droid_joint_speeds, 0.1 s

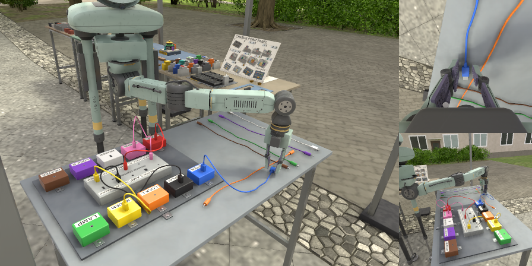R joints -17 97 -93 42 -83 93 -72, 770 432 35, 0 0 -100, -75 -66 0, 29. Torso joints 618. Base. Camera 1501 -171 628, -82 34 -46, 37 93 3

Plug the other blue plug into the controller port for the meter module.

[0.05, -0.06, -0.02, 0.11, -0.02, -0.07, 0.06, 0.76, 0.000, 0.000, 0.000, 0.00]
